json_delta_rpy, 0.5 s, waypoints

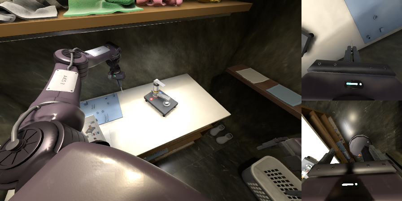R 356 -300 294, 0 0 -100, -87 -50 0, 110. L 544 549 146, 0 0 -100, -27 96 0, 5. Base. Camera 123 38 686, 56 31 -77, 48 -88 0

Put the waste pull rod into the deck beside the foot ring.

{"right": {"position": {"x": 0.2, "y": -0.3, "z": -0.2}}, "left": {"position": {"x": 33.0, "y": -38.9, "z": 1.8}, "rotation": {"roll": -0.1, "pitch": -0.2, "yaw": -33.3}, "grip": 0.00}, "base": {"forward": -0.1, "left": 0.0, "turn_left": 0.0}}
